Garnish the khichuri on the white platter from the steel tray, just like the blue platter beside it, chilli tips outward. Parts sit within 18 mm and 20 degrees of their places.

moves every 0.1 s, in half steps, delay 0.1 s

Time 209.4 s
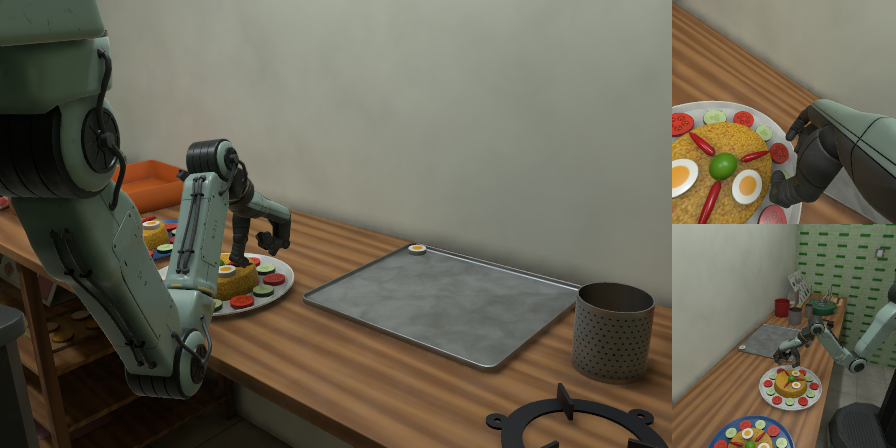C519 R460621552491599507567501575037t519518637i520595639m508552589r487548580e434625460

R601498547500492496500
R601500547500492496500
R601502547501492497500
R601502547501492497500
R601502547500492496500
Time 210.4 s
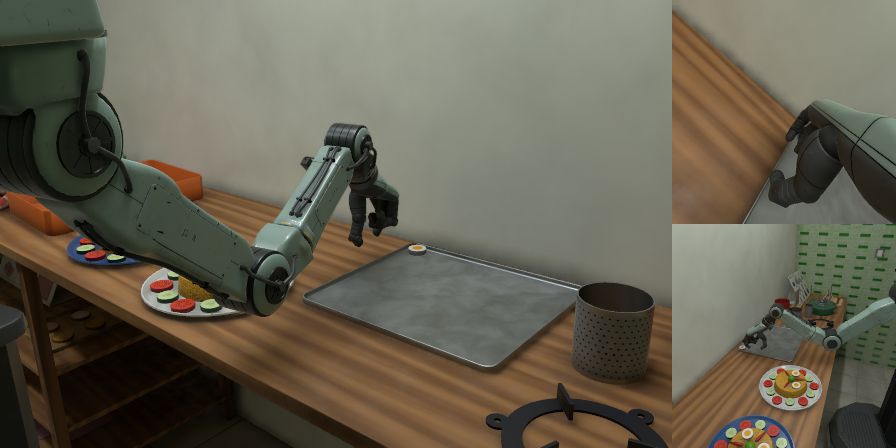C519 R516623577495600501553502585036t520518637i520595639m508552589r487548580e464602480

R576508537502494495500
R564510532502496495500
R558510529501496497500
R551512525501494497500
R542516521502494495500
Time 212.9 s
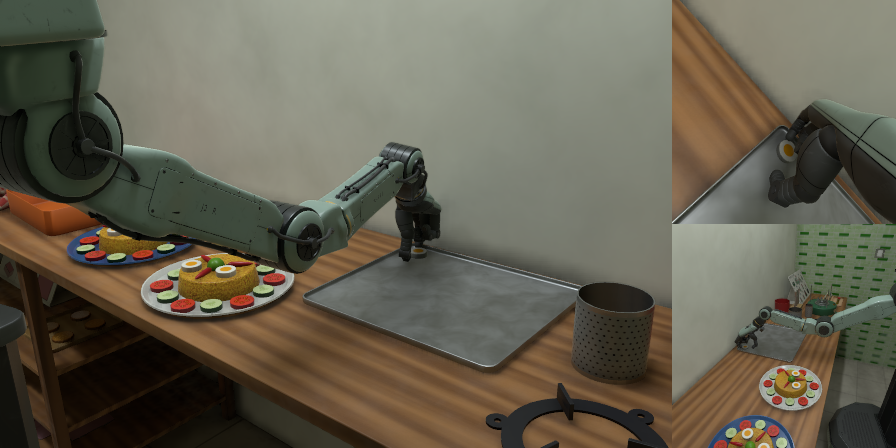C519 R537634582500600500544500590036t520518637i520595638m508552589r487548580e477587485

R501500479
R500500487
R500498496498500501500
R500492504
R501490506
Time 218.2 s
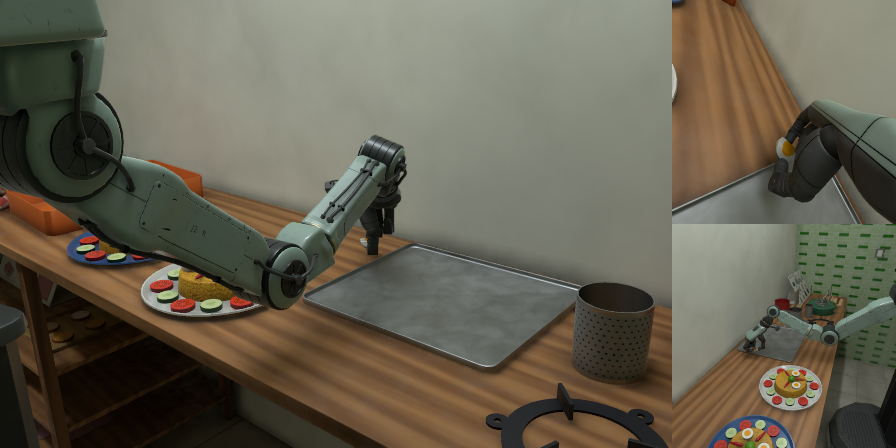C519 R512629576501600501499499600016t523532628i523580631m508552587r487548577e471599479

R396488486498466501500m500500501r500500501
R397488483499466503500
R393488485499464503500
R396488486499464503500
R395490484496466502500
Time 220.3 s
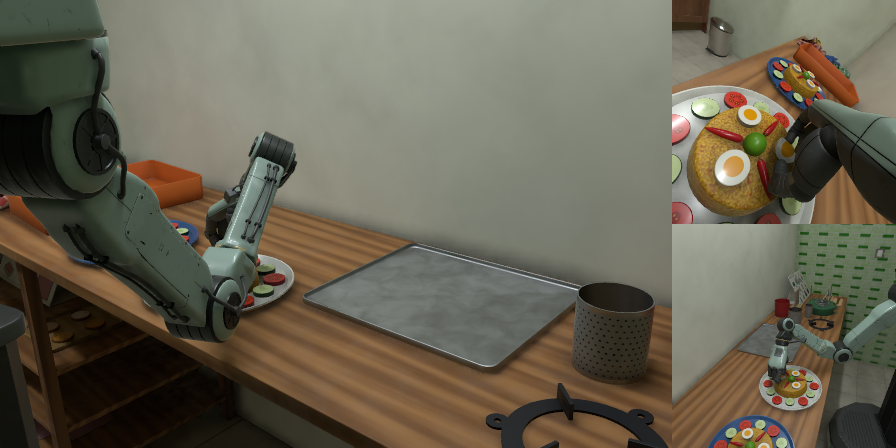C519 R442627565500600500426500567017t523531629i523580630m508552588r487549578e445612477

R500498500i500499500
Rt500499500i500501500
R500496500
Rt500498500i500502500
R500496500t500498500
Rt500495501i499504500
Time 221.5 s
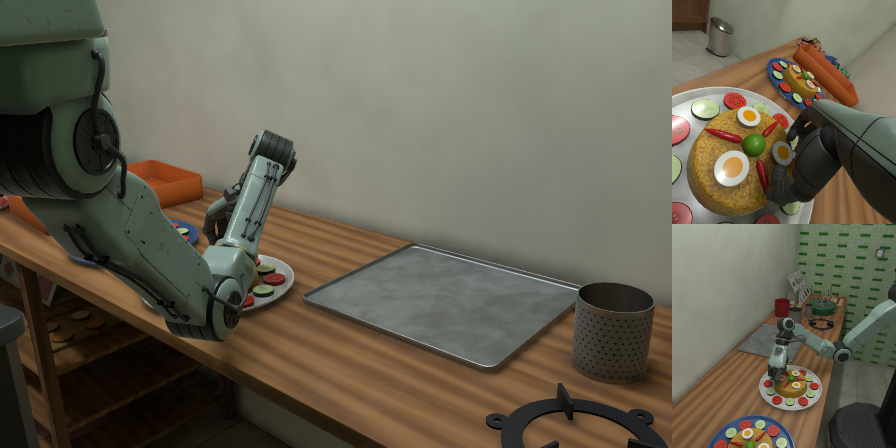C519 R442626565500600500426500567029t522523629i522589630m508552589r487549579e445612478

R507482496500502500500
R520476492500508500500
R540472486500518500500
R561472478500526500500
R575476470500530500500
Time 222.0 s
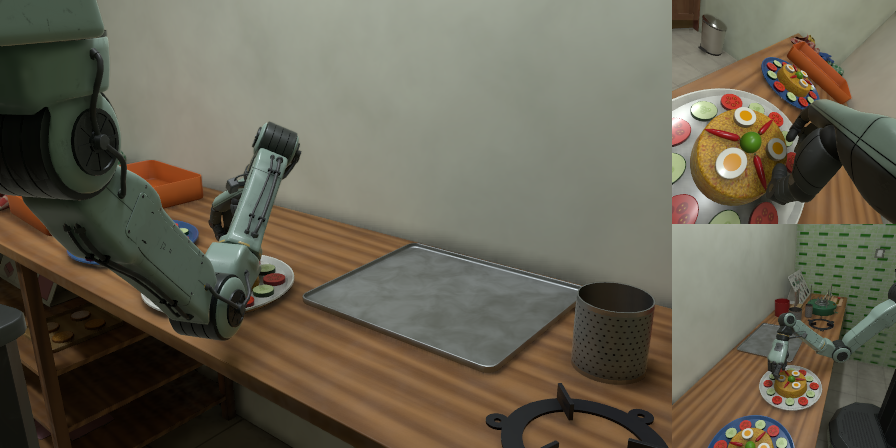C519 R447621564500600500431500572027t522524629i522588630m508552589r487549579e447611478

R585476468498530501500
R590478465498530501500
R592480464499532498500
R592482464499532498500
R593482466499532498500
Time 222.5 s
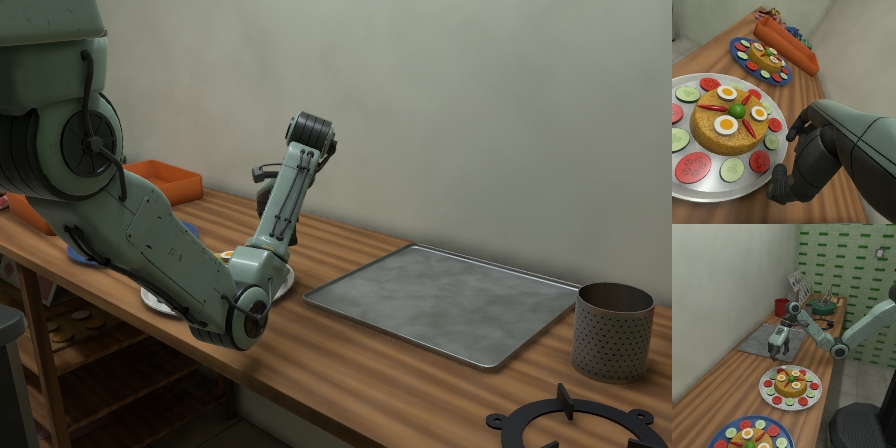C519 R470615554500600500455500589027t522524629i522588630m508552589r487549579e457612472

R594484465499532498500
R592486464500530500500
R586488467500530500500
R579490470499532498500
R568494474499532498500
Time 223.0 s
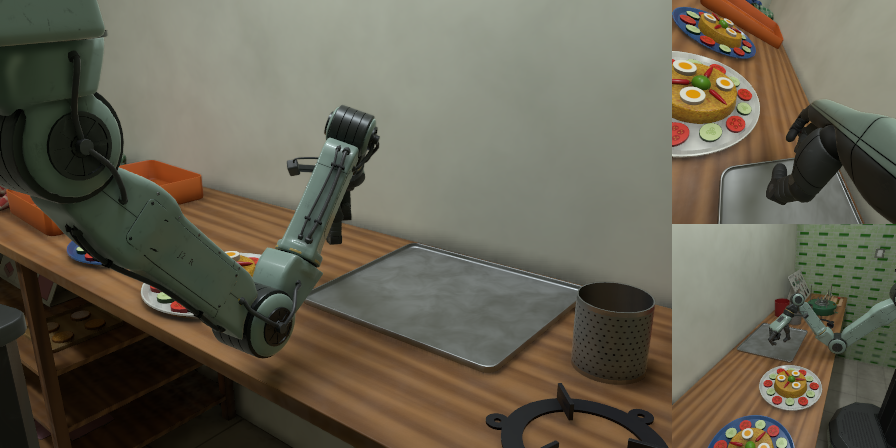C519 R495610545499600501484499599027t522524629i522588630m508552589r487549579e466612466

R553500480499532498500
R536506486499530498500
R516512492499522498500
R504512498499516498500
R500506500
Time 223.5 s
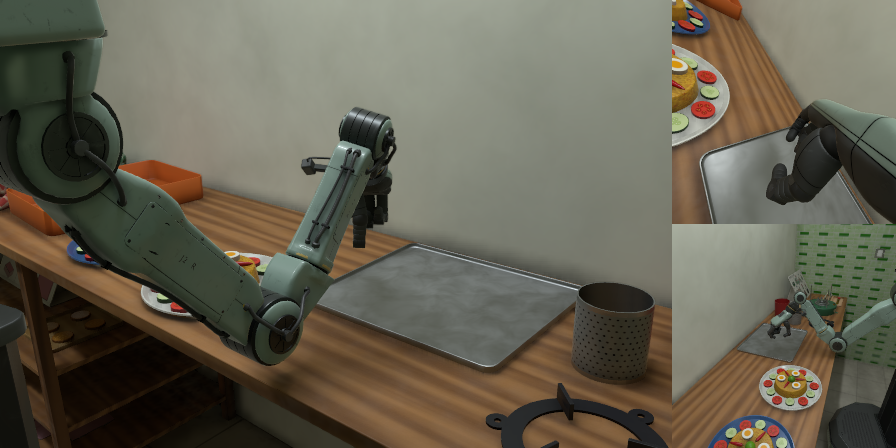C519 R508611540500600500512500599027t522524629i522588630m508552589r487549579e468613463

hold
hold
hold
hold
hold
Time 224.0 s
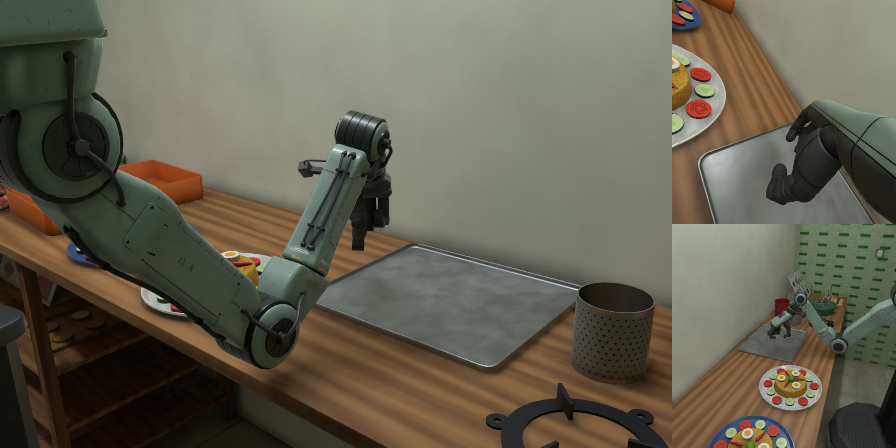C519 R508612540500600500515500599027t522524629i522588630m508552589r487549579e467614463

hold
hold
hold
hold
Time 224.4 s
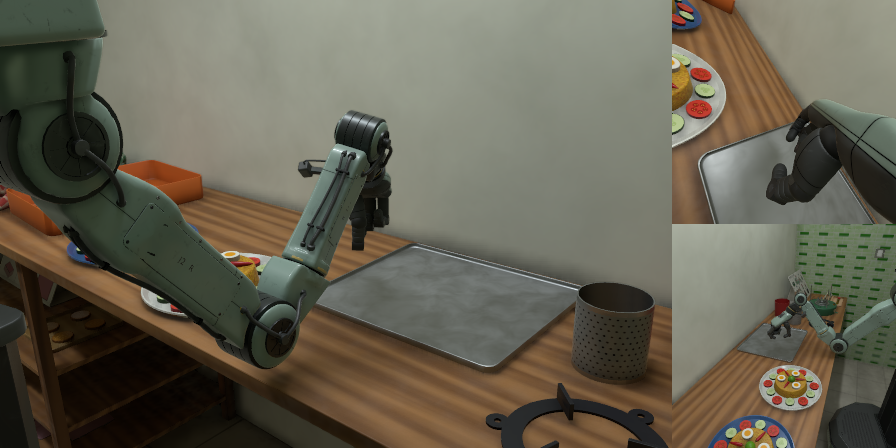C519 R508612540500600500515500599027t522524629i522588630m508552589r487549579e467614463

hold
hold
hold
hold
hold
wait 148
done
